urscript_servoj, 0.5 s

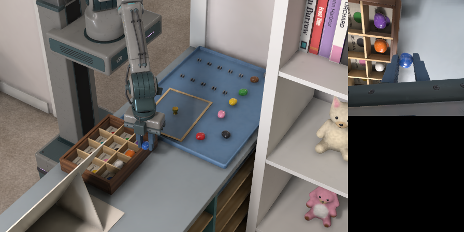R joints 36 51 -8 73 8 57 30, 538 -412 92, 0 0 -100, 97 24 1, 24. Torso joints 493. Base. Camera 1302 -1418 1291, -42 63 -65, 84 55 0
servoj([0.6295, 0.8863, -0.1460, 1.2684, 0.1419, 0.9963, 0.5321])
rq_move(199)
set_torso([0.493])
set_base([0.000, 0.000, 0.0000])

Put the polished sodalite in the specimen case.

servoj([0.7865, 1.0121, -0.1984, 1.0451, 0.1886, 1.0946, 0.5727])
rq_move(208)
set_base([0.000, 0.000, 0.0001])
